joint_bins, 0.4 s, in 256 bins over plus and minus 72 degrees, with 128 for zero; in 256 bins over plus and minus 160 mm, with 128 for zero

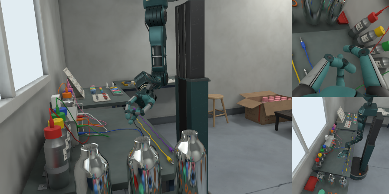R joints -53 -10 114 37 -54 67, 320 365 169, 64 53 -56, 69 -72 10, 27, tips 0 29 106, 15 9 152, -16 9 153. Torso joints 763. Base. Camera 497 1277 447, -25 -95 -20, -96 26 -5

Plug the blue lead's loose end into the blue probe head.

124 138 114 140 136 177 47 128 128 128 128 128 128 128 128 128 128 128 128 128
